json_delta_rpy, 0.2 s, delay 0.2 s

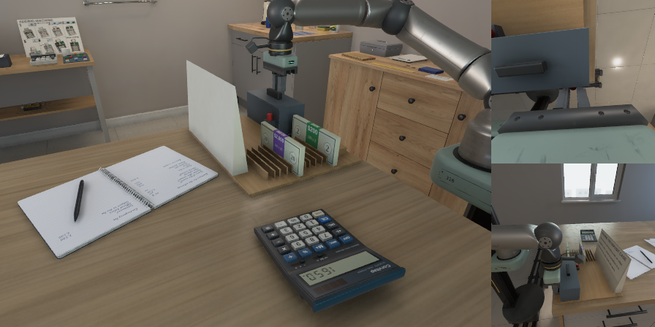R 426 -414 64, 0 0 -100, 2 -100 0, 12. Base. Camera 913 375 350, -37 -79 -49, -90 44 -1

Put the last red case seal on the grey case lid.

{"arm": {"position": {"x": 0.1, "y": 0.1, "z": 0.7}, "grip": 0.24}}
